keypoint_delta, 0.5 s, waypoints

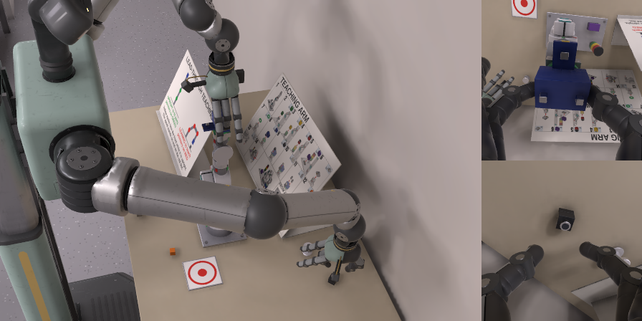R 300 1365 973, 5 98 21, -97 0 24, 37, tips 0 -28 145, 23 100 132, 0 26 147, -23 99 132. L -19 1002 1150, 0 100 0, -27 0 96, 44, tips 0 32 143, 23 -78 145, 0 -30 146, -23 -83 143. Base. Camera 1432, 2 71 71, 100 -3 0

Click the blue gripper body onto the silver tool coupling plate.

R498500499497500500507500501t500500500i500504496m500500500r500504496 L500497500504501485496500514t500472489i500500500m500542479r500500500 B500500500
